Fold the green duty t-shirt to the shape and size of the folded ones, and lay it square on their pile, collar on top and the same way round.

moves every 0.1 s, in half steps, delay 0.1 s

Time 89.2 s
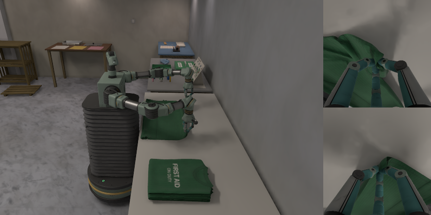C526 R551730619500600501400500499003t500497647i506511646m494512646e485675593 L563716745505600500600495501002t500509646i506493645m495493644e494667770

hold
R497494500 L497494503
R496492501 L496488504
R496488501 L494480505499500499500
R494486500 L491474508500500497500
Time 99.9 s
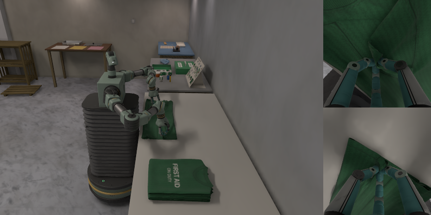C526 R508739619517598500402517499003t500497647i506511646m494512646e455681563 L488737746517598500598483501003t500509646i507492646m494493645e468677815

Lt500518501
Lt500515501
hold
hold
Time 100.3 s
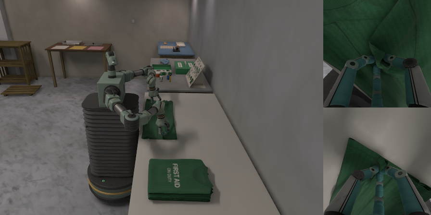C526 R508739619517598500402517499003t500497647i506511646m494512646e455681563 L488737746517598500598483501024t500530647i513493647m487492646e468677815

hold
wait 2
Rt500496496i508497501m493496501
Rt500489498
Rt500489498
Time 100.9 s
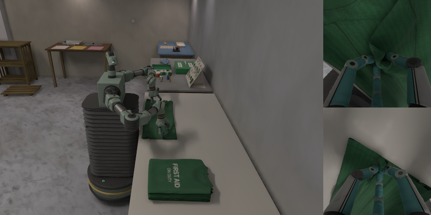C526 R508739619517598500402517499006t500493645i510508646m490508646e455681563 L488737746517598500598483501027t500534647i513493647m487492647e468677815

Rt500483502
Rt500483502
hold
hold
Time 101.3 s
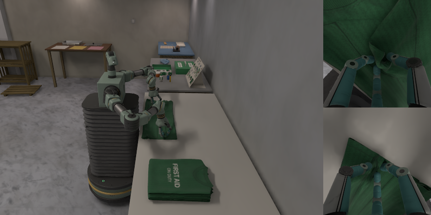C526 R508739619517598500402517499022t500473647i513508647m487508647e455681563 L488737746517598500598483501027t500534647i513493647m487492647e468677815

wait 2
R494492500 L496494501
R492488500 L493488501500500503500
R489478499500500503500 L489478499
R486472502 L486472499500500506500
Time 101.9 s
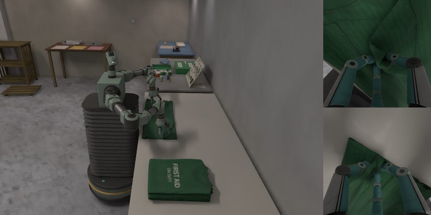C526 R508738619517599500401517499023t500471647i513508647m487508647e455680562 L487736746517599500599483501027t500534647i513493647m487492647e468676815

R483464502500500506500 L486464496500500508500
R480458502500504508500 L490460495501500510500
R480454499501508510500 L495456494499500511500
R482452500501510510500 L498454494501500510500
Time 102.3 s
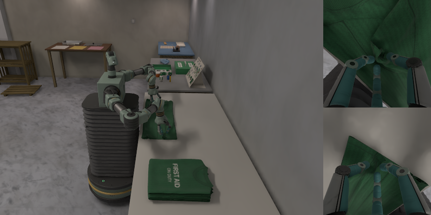C526 R505733619514599500401514500023t500471647i513508647m487508647e455676562 L486731745513599500599487501027t500534647i513493647m487492647e469671814

R483450499502512511500 L499454493501500510500
R483450499501514513500 L500454492501500510500
R483450499501514513500 L505456490499500511500
R485450498499514511500 L506456489498500510500
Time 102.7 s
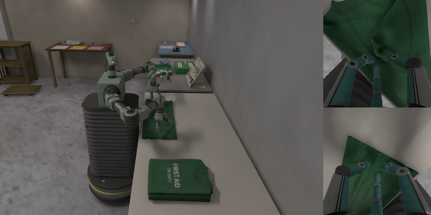C526 R502725618508600500401508507023t500471647i513508647m487508647e455671563 L486724744507600500600493501027t500534647i513493647m487492647e470665813

R486454499501512510500 L508460488500500508500
R487458498500512508500 L508464488501500507500
R490466498501510507500 L508472491500500506500
R493474498 L507478493
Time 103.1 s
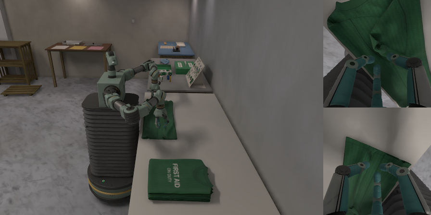C526 R500718618502600500401502513023t500471647i513508647m487508647e456667563 L487718742502600500600498501027t500534647i513493647m487492647e472661810

R494484500501504504500 L503486497500500503500
hold
hold
R499496501
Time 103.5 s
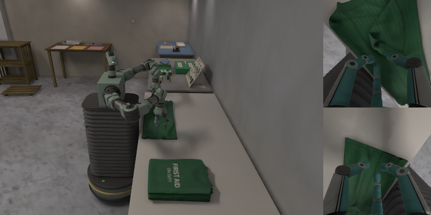C526 R500716618500600500401500516023t500471647i513508647m487508647e456666563 L488716741500600500600500501027t500534647i513493647m487492647e472659810

hold
hold
Li510494500m489494500
hold
Li511493500m488494500
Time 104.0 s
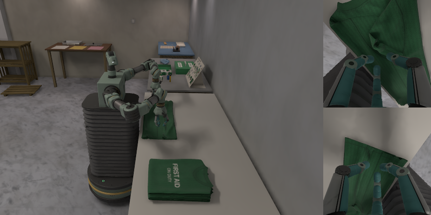C526 R500716618500600500401500516023t500471647i513508647m487508647e456666563 L488716741500600500600500501036t500534647i519489647m480488646e472659809

Li510494500m491495500
hold
Lm496498500
hold
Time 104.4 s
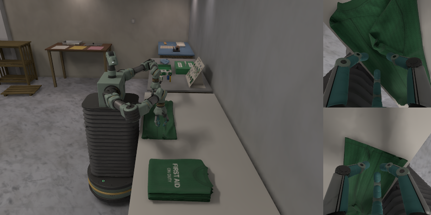C526 R500716618500600500401500516023t500471647i513508647m487508647e456666563 L488716741500600500600500501051t500534647i529483647m471483647e472659810

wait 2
L504500502500496500500
L510504505500494500500
L518510508500488500500
L523514511500484500500
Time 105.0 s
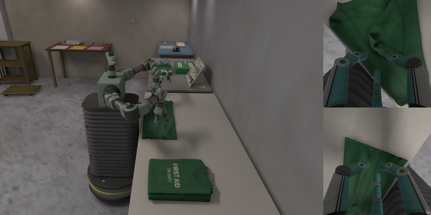C526 R500716618500600500401500516023t500471647i513508647m487508647e456666563 L489717741500600500600500504051t500534647i529483647m471483647e472660810

L530518513500480500500
L535524515500478500500
L537528515499474499500
L535532515499474499500
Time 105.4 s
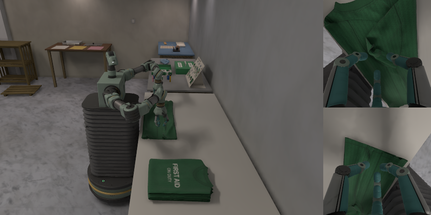C526 R500716618500600500401500516023t500471647i513508647m487508647e456666563 L495721744500600500599500516051t500534647i529483647m471483647e472663810

L533534513499472499500
L530536513500474500500
L528536510501476499500
L525538510501480499500
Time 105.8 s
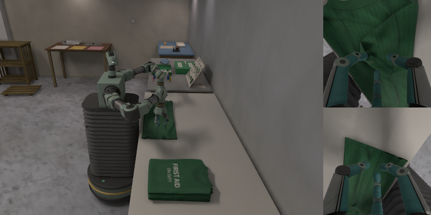C526 R500716618500600500401500516023t500471647i513508647m487508647e456666563 L500727746500600500595500530051t500534647i529483647m471483647e472667811

L521540508500484500500
L518544508500490500500
L515542508500494500500
L511538506500496500500
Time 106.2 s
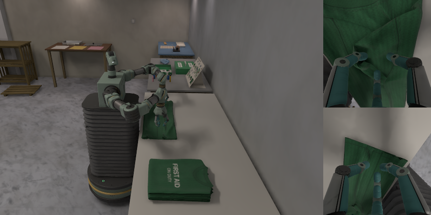C526 R500716618500600500401500516023t500471647i513508647m487508647e456666563 L504734747500600500593500537051t500534647i529483647m471483647e473671810

L508530503
L505524503499498499500
hold
L500506503
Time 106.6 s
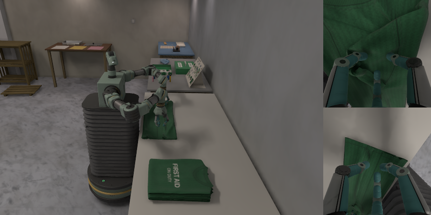C526 R500716618500600500401500516023t500471647i513508647m487508647e456666563 L505738747500600500592500538051t500534647i529483647m471483647e473675810

hold
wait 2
L494498500
L492498497
L488498495
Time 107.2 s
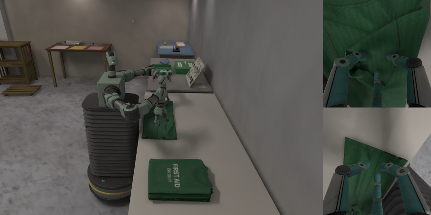C526 R500716618500600500401500516023t500471647i513508647m487508647e456666563 L505739748500600499592500538051t500534647i529483647m471483647e473675810

L483498493
L478496493
L475496493
L474496491
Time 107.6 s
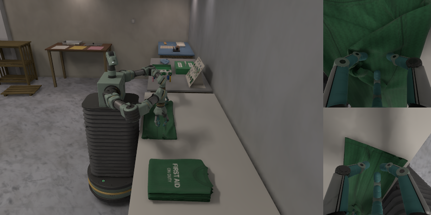C526 R500716618500600500401500516023t500471647i513508647m487508647e456666563 L503739746500600499592500538051t500534647i529483647m471483647e473675811

L474498491
L472498490
L472498490
L472498490
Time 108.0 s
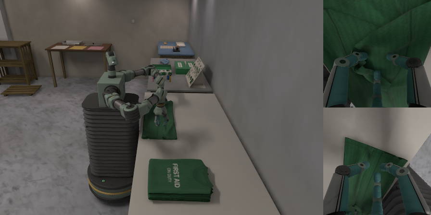C526 R500716618500600500401500516023t500471647i513508647m487508647e456666563 L499739745500600499592500538051t500534647i529483647m471483647e473674810

L472498490
L472498490
L474498491
L475498493
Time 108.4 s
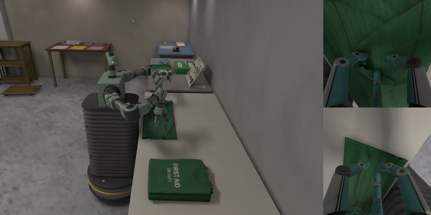C526 R500716618500600500401500516023t500471647i513508647m487508647e456666563 L495739743500600499592500538051t500534647i529483647m471483647e473674810

L478498493
L482496495
L485496495
hold
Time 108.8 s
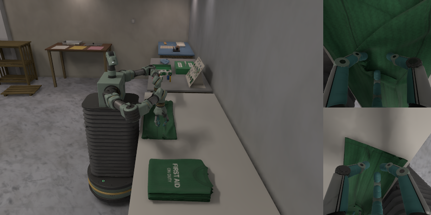C526 R500716618500600500401500516023t500471647i513508647m487508647e456666563 L491739742500600499592500538051t500534647i529483647m471483647e474674810

hold
hold
hold
L494498500
L492498497
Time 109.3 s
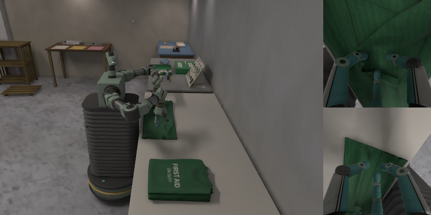C526 R500716618500600500401500516023t500471647i513508647m487508647e456666563 L491738741500600499592500538051t500534647i529483647m471483647e474673810

L486498494501500501500
L481498490500500503500
L477498486
L474498483498500504500
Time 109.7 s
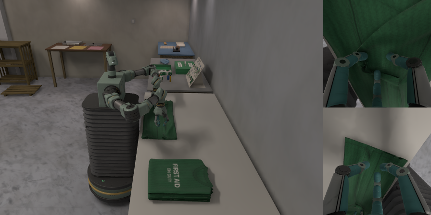C526 R500716618500600500401500516023t500471647i513508647m487508647e456666563 L488738740499600500592501538051t500534647i529483647m471483647e474673809

L473498481
L473498481498500504500
L473498481498500504500
L473498481497500505500
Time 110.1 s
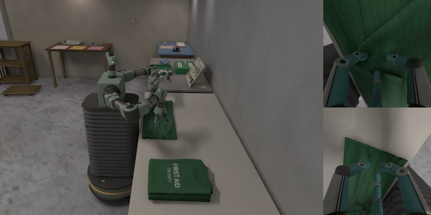C526 R500716618500600500401500516023t500471647i513508647m487508647e456666563 L484738737497600499592503538051t500534647i529483647m471483647e476673807

L471498480
L473498479498500504500
L473498479498500504500
L476496479497498505500
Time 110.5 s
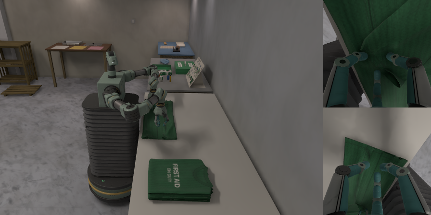C526 R500716618500600500401500516023t500471647i513508647m487508647e456666563 L480738733495600498592506538051t500534647i529483647m471483647e478673804

L476494479497500505500
L476490479497500505500
L483486481498504504500
L488482481500506503500
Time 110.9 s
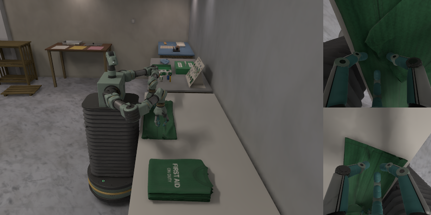C526 R500716618500600500401500516023t500471647i513508647m487508647e456666563 L477737729492600496592509538051t500534647i529483647m471483647e480672801

L495480483500510500500
L498478483500512500500
L502474485500512497500
L505472485500512497500
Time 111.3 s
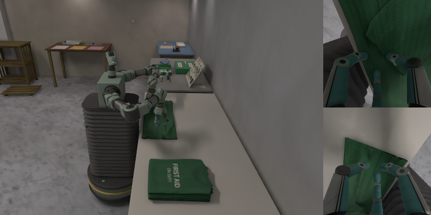C526 R500716618500600500401500516023t500471647i513508647m487508647e456666563 L476734726491600497594509533051t500534647i529483647m471483647e482669798

L509468486500512497500
L511468488500514497500
L513468491500512497500
L515470492500510497500
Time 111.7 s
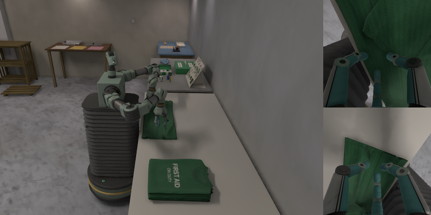C526 R500716618500600500401500516023t500471647i513508647m487508647e456666563 L478730724493600498596508526051t500534647i529483647m471483647e483665796

L514474495501508499500
L510480496500506500500
L507486499500504500500
L503492500
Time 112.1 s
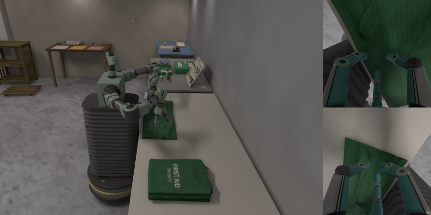C526 R500716618500600500401500516023t500471647i513508647m487508647e456666563 L481726723493600498597507522051t500534647i529483647m471483647e484663794

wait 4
L497498503
hold
hold
B500500497
B499500489
B497500477
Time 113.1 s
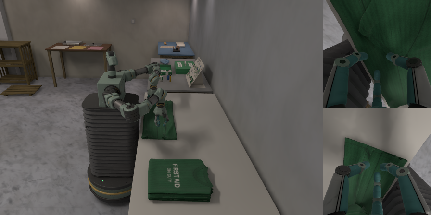C526 R499716617500600500401500517023t500471647i513508647m487508647e454666563 L481726723493600498597507521051t500534647i529483647m471483647e485663793

B496500464
B495500453
B494499443
L499498501 B493499435
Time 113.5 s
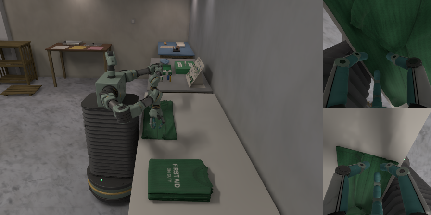C526 R488716606500600500404500528023t500471647i513508647m487508647e434666556 L482726713493600499599507510051t500534647i529483647m471483647e495663781

B493500429
B493500424
B492500422
B492500422
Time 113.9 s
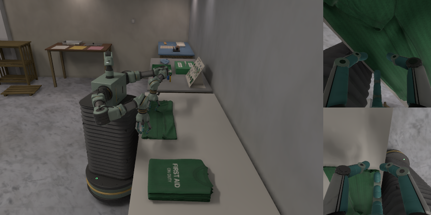C526 R464716588500600500412500548023t500471647i513508647m487508647e400666551 L481726694493600501599507489051t500534647i529483647m471483647e508663757

B492500423
B492500427
B493500433
B494500441
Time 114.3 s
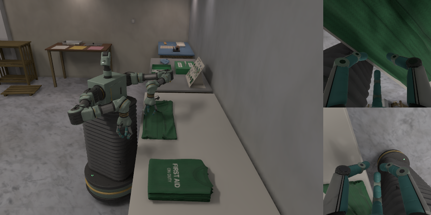C526 R435716576500600501425500566023t500471647i513508647m487508647e365666554 L475726676493600502594507467051t500534647i529483647m471483647e516663731

B495500450
B496500461
B497500473
B499499486
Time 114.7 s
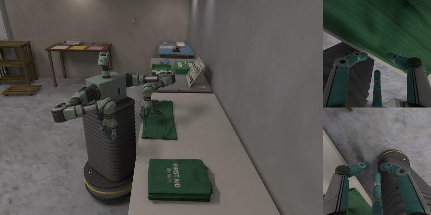C526 R417716571500600501435500576023t500471647i513508647m487508647e347666559 L470726665494600503589507454051t500534647i529483647m471483647e518663717

hold
hold
hold
hold
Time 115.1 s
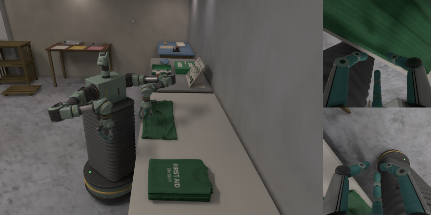C526 R415716571500600501436500577023t500471647i513508647m487508647e346666559 L470726663494600503588507453051t500534647i529483647m471483647e518663715

hold
hold
hold
hold
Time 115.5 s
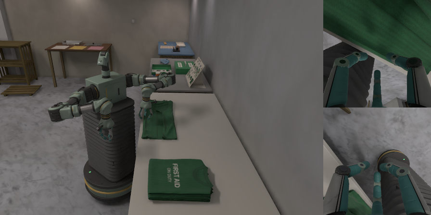C526 R415716571500600500436500577023t500471647i513508647m487508647e346666559 L469726664494600503588507453051t500534647i529483647m471483647e518663715

Lt500521500i490506502m510505502
hold
Li489506501m511506501
Li488507498m512507498
hold
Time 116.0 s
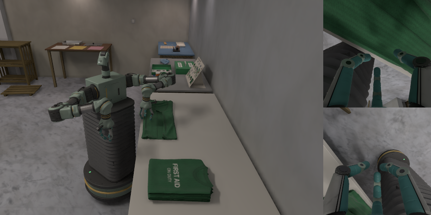C526 R415716571500600500436500577023t500471647i513508647m487508647e346666559 L470726664494600503588507453049t500554647i519489649m481489648e518663715

hold
hold
hold
hold
Rt500476500i498499500m501499500
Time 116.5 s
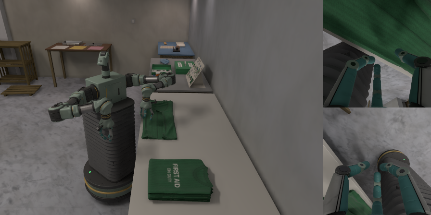C526 R415716571500600500436500577023t500471647i513508647m487508647e346666559 L470726664494600503588507453038t500554647i512493647m488493647e518663715

Rt500475500
Rt500479499
Rt500492499
hold
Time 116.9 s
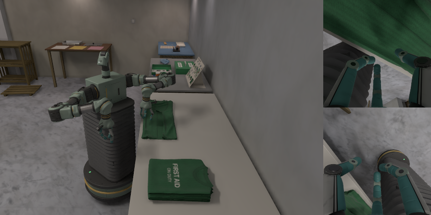C526 R415716571500600500436500577038t500447647i512507647m488507647e346666559 L470726664494600503588507453038t500554647i512493647m488493647e518663715

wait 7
R501496504
hold
hold
R500498503
hold
hold
R505496506500502500500 L509494498500504500500
